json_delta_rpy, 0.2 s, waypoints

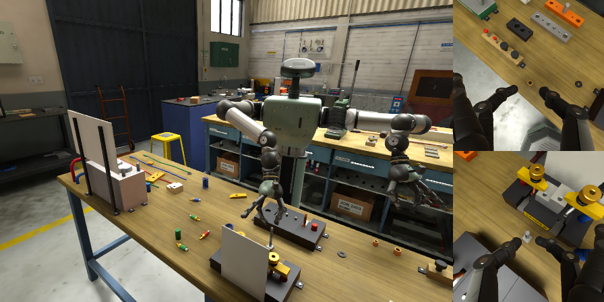R 705 45 113, 57 20 -80, 42 -90 7, 22, tips 0 -21 145, 23 102 129, 0 19 146, -23 103 129. L 524 495 190, 53 21 -82, 37 -93 0, 35, tips 0 27 145, 23 -102 129, 0 -26 146, -23 -102 129. Base. Camera 1442 155 655, -87 -35 -35, -38 93 2

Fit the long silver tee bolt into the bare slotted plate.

{"right": {"position": {"x": 7.3, "y": 5.1, "z": -23.2}, "rotation": {"roll": -0.1, "pitch": 0.0, "yaw": 0.3}, "thumb": {"thumb_x": 0.0, "thumb_y": 0.1, "thumb_z": 0.1}, "index": {"index_x": 0.0, "index_y": -0.3, "index_z": 0.6}, "middle": {"middle_x": 0.0, "middle_y": 0.5, "middle_z": 0.1}, "ring": {"ring_x": 0.0, "ring_y": 0.0, "ring_z": 0.2}}, "left": {"position": {"x": 0.0, "y": 0.1, "z": -0.2}, "thumb": {"thumb_x": 0.0, "thumb_y": 0.7, "thumb_z": -0.1}, "index": {"index_x": 0.0, "index_y": -0.1, "index_z": -0.1}, "middle": {"middle_x": 0.0, "middle_y": -0.1, "middle_z": -0.1}, "ring": {"ring_x": 0.0, "ring_y": -0.1, "ring_z": -0.1}}, "base": {"forward": 0.1, "left": 0.0, "turn_left": 0.0}}
